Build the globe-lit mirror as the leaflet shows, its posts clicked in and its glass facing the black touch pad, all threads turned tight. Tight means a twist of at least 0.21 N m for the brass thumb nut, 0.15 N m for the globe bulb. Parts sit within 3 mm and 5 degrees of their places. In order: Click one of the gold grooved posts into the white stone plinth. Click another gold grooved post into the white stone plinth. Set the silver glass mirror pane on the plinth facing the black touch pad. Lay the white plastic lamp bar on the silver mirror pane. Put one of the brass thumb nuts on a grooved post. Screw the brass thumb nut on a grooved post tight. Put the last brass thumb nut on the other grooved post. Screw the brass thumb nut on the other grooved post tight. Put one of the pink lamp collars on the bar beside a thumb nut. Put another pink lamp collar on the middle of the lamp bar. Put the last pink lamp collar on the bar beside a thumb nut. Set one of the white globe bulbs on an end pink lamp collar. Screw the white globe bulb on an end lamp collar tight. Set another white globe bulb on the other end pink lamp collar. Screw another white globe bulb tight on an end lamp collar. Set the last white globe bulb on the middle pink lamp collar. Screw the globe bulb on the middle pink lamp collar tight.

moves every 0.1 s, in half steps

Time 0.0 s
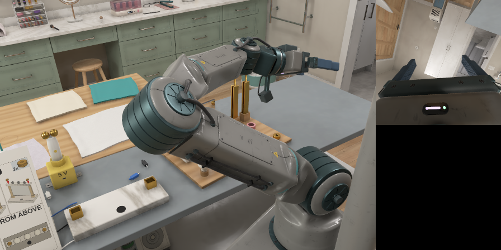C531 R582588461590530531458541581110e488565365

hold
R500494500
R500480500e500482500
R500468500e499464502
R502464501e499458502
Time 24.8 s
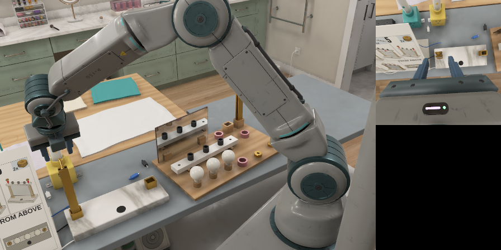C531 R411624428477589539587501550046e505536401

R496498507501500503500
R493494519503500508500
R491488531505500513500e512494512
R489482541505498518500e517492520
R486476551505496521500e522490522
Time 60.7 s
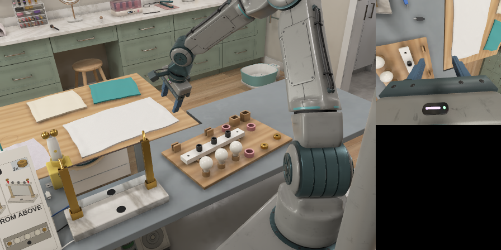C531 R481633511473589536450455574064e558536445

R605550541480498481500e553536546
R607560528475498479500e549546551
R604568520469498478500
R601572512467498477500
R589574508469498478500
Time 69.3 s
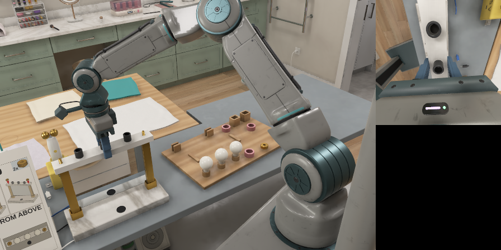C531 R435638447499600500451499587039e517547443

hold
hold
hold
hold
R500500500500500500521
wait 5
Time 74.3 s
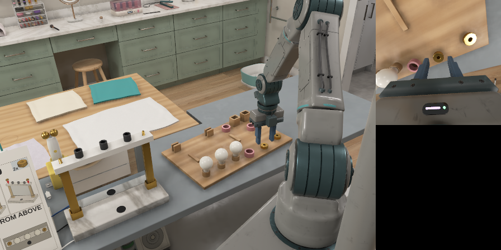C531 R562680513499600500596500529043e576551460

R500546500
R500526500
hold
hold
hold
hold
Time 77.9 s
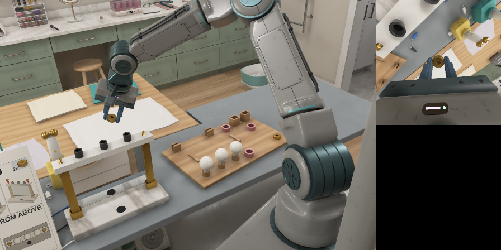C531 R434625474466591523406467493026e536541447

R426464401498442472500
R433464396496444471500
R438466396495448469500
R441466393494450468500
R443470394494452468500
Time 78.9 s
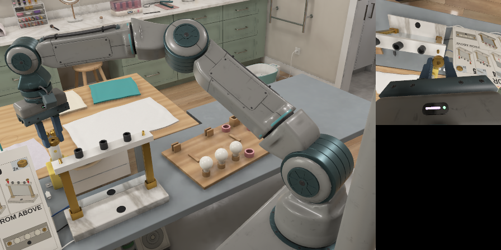C531 R409618432499600501428500430026e497561437

R500504500500500500500
R500500500
hold
R502512501
R502534501497500501500
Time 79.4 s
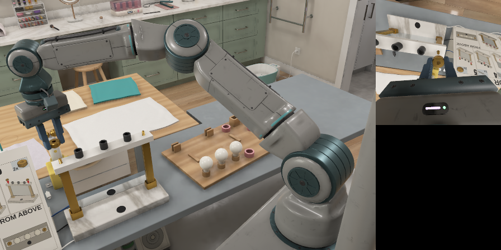C531 R409620432499600501428500430026e497562438

R502548501496500500500
R502546501
R502532501
hold
R500502500
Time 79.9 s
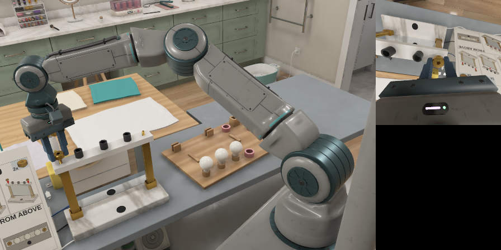C531 R409629432499600500428499430026e497565440

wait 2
R500502500
R502506501
R502510501
R500512500
R500512500
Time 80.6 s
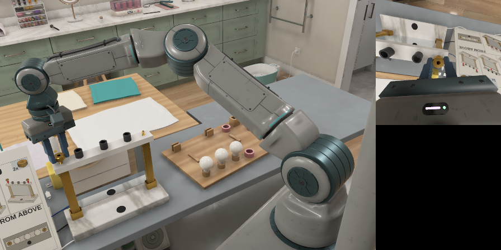C531 R409631432499600500428499430026e497565441

R501510498
R500500500
hold
hold
hold
hold
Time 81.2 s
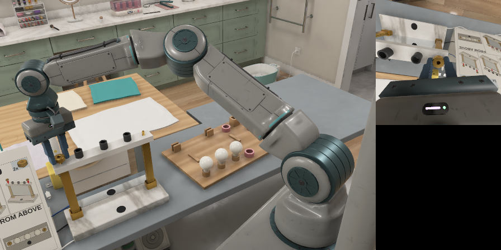C531 R409631432499600500428499430026e496565441

hold
R500502500500548500506
R502504501500598500500
R502506501500618500500
R500506500500618500500
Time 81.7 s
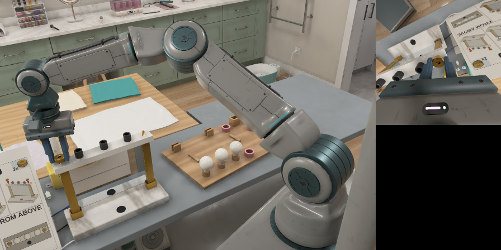C531 R409631432499600499400499491026e497562438

R500506500500618500500e497488483
R500506500500614500500
R500506500498586499500
R500506500499556497500
R499506502501542498500
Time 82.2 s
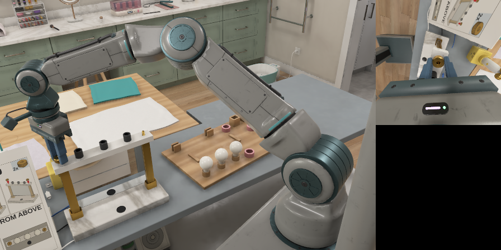C531 R409631432499600499424500564026e496559433

R502506501500540500500
R502506501500540500500
R500506500500544500500
R499506502499572497500
R499506502499600497500
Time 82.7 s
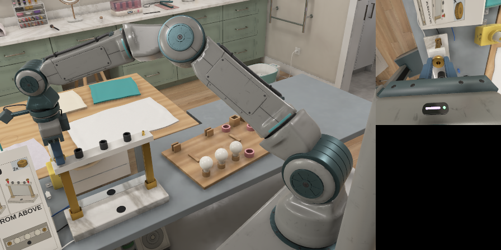C531 R409631432499600499467501594026e496557430

R502506501500614500500e495488482
R502506501500618500500
R502506501501620498500
R502506501501614498500
R502506501501586498500
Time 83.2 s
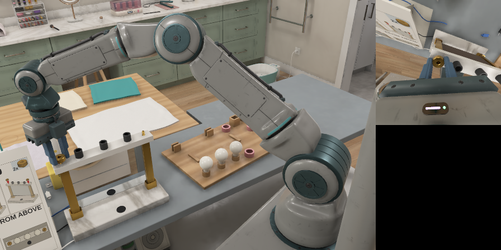C531 R409631432499600499565501576026e495553424

R501506503500558500500
R501506503500542500500
R502506501501538498500
R502506501501538498500
R502506501500546500500
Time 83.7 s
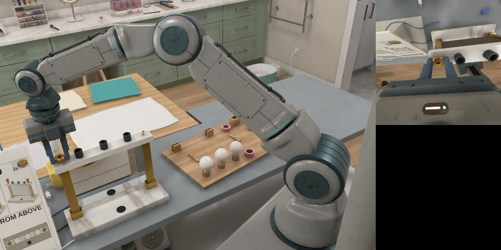C531 R409631432499600499590501544026e494552421

R502506501500572500500e495500491
R502506501501600498500
R501506503499616497500
R502506501501618498500
R502506501501618498500
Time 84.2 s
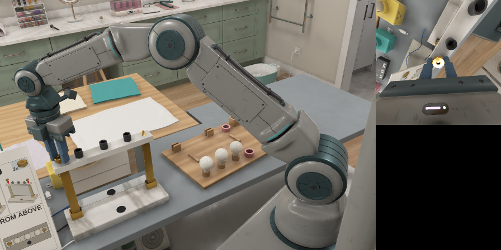C531 R409631432499600499588501452026e493551415

R502506501501612498500
R502506501501570498500
R502506501500526500500
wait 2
R500500500500500500500
hold
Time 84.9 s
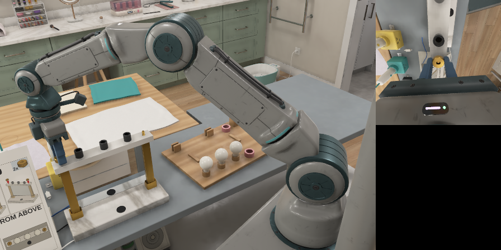C531 R409631432498600499559500419026e492551412

hold
hold
R500502500501452498510
R502506501501406498500
R501506503500390500500
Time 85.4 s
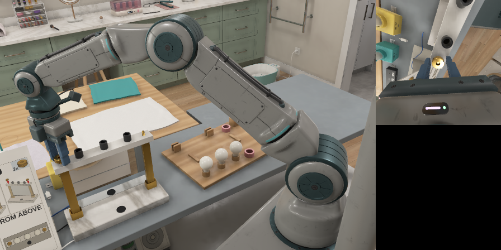C531 R409632432499600500588500452036e492551413

R501502503498390499500
R500498500498388499500
R498498499500388500500
R500498500500388500500
R503500499500390500500e506508529
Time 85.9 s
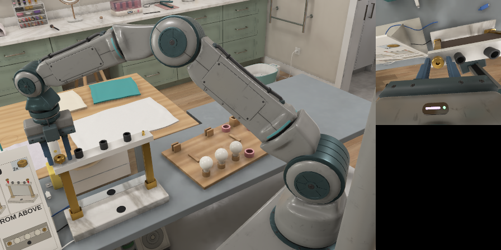C531 R409632432500600500586500551036e494553419

R500500500500390500500
R499500502500390500500
R500500500500388500500
R500500500500388500500
R500500500500390500500
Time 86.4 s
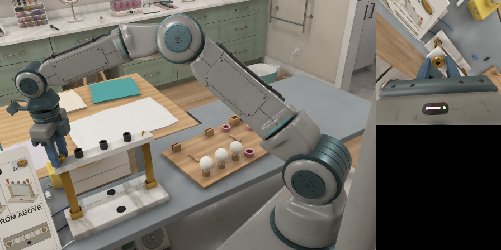C531 R409632432499600500501500600036e495555426

R500500500500390500500
R501500498500388500500e504514529
R500498500500388500500
R499498502500390500500
R500500500501390498500
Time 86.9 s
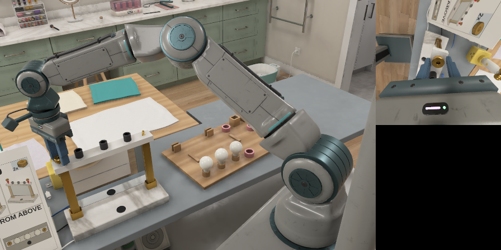C531 R409632432499600500415499552036e496558433

R500500500500390500500
R500500500500390500500
R500498500500388500500e501520525
R499500497500388500500
R500500500500390500500
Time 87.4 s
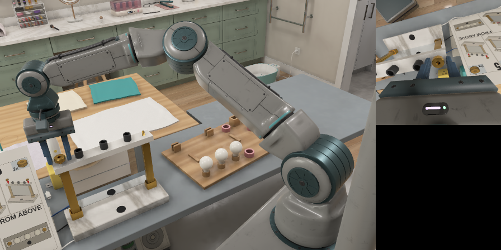C531 R409632432499600500411499454036e497563439

R500500500500406500486
R500498500500484500500
R500500500500570500500
R500502500500612500500e499486484
R502502501500620500500
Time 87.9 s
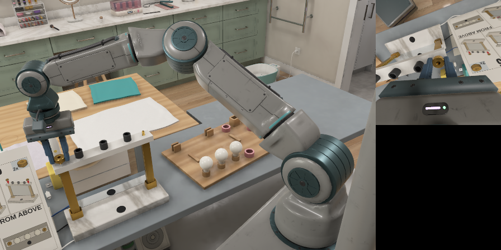C531 R409632432499600500402499481027e497562438

R502504501500622500500
R500506500500622500500
R500506500500620500500
R500506500500620500500e496488480
R500506500500620500500
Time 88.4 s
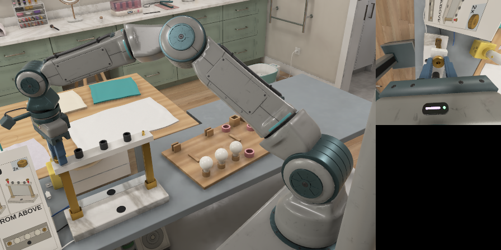C531 R409632432499600500440499580026e496558432

R502506501500620500500
R502506501501620498500
R502506501501622498500
R499506502500622500500
R501506503500620500500
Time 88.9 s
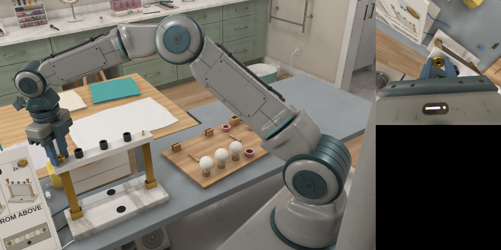C531 R409632432499600500546501589026e495554424

R502506501500620500500e495494479
R502506501500620500500
R500506500501620498500
R500506500501620498500
R502506501501622498500
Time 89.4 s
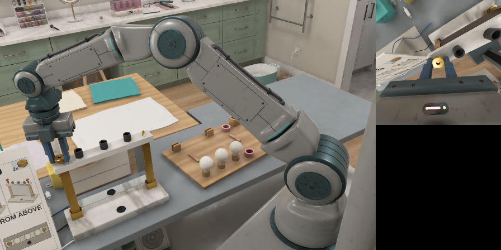C531 R409632432499600499600501498026e493552418

R502506501500622500500
R502506501500620500500
R502506501501620498500e495498479
R502506501501620498500
R502506501501612498500
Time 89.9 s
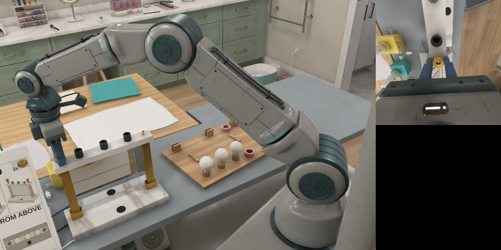C531 R409632432499600499543500410026e492551411

R502506501501572498500
hold
R502506501500504500500
hold
hold
R500500500500500500500
